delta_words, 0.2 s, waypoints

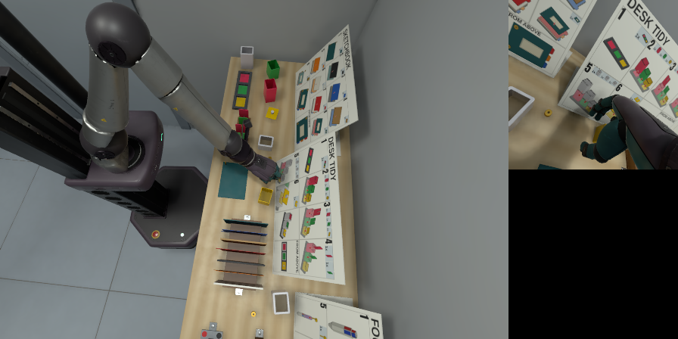R 50 812 299, 0 100 0, 96 0 -27, 50, tips 15 15 124, 24 81 126, 6 80 125, -10 40 65, -21 39 59. Base. Camera 881, 1 93 36, 100 -1 0

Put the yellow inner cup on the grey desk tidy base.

R right 4 up 9 near 52 cw 1 close 3t500498500i500499500m501500500r500500501l500500500 B500500500
